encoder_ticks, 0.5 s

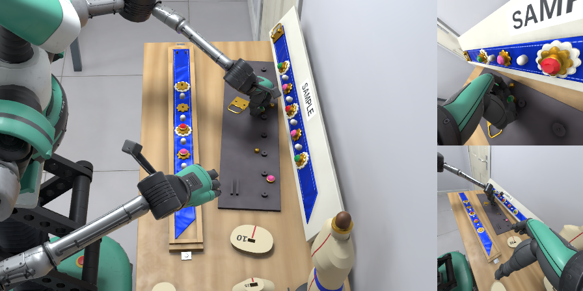R joints 74 97 -53 123 128 -61 -6, 391 -242 277, -21 37 -91, 80 60 6, 96, tips 15 -12 123, 21 106 124, 4 106 125, -13 107 122, -28 104 102. L joints 86 41 -98 80 44 -78 104, 619 282 9, 0 0 -100, -61 -79 0, 7, tips 18 -31 107, 19 -61 108, 7 -43 70, -10 -40 62, -21 -39 56. Torso joints 206. Base. Camera 394 -1116 1305, 6 70 -71, 100 -6 2
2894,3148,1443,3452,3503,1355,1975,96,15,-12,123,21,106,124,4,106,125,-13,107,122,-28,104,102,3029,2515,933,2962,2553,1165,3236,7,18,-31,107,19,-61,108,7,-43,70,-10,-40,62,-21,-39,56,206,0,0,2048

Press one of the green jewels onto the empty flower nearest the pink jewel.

2893,3149,1443,3452,3503,1355,1974,96,15,-12,123,21,106,124,4,106,125,-13,107,122,-28,104,102,3090,2556,937,3057,2583,1119,3198,0,18,-37,103,20,-53,103,7,-43,65,-10,-41,57,-21,-40,52,207,0,0,2048
